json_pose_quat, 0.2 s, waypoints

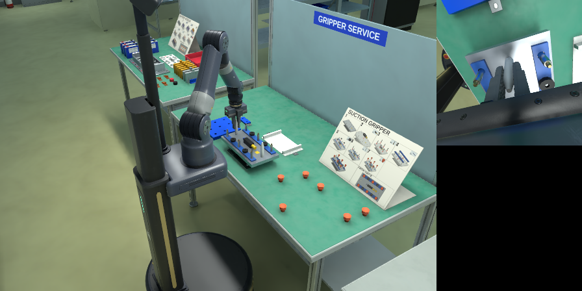R 389 233 116, 0 0 -100, 100 0 0, 15. Base. Camera -480 -1325 1140, 37 76 -54, 88 -47 -5
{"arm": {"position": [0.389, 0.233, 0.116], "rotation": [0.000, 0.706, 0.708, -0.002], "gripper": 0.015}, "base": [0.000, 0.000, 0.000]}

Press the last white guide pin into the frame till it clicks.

{"arm": {"position": [0.390, 0.233, 0.107], "rotation": [0.000, 0.706, 0.708, 0.000], "gripper": 0.000}}
